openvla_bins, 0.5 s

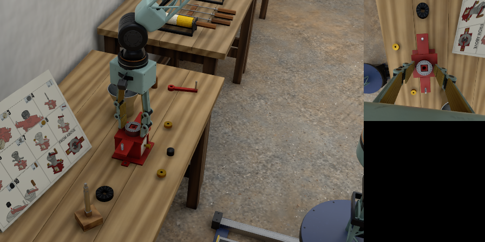R -159 13 1543, -6 79 61, -88 -33 34, 70. Camera 1078, 6 -79 -61

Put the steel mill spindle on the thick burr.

119 123 77 128 128 128 97
